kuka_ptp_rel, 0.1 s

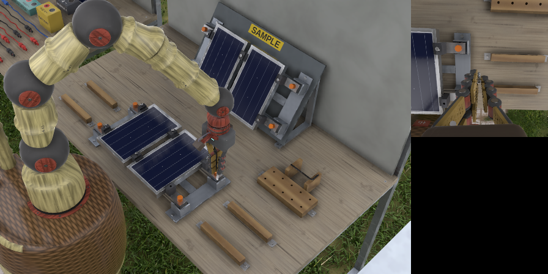R joints 27 3 39 100 0 38 -33, 460 -218 184, 0 0 -100, 10 -99 0, 6. Torso joints 321. Base. Camera -280 -1014 1475, 45 52 -73, 75 -66 0

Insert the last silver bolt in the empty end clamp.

PTP_REL {A1 -1.15, A2 -3.38, A3 0.78, A4 3.91, A5 -0.04, A6 -1.34, A7 0.74}
GRIP(0.0)
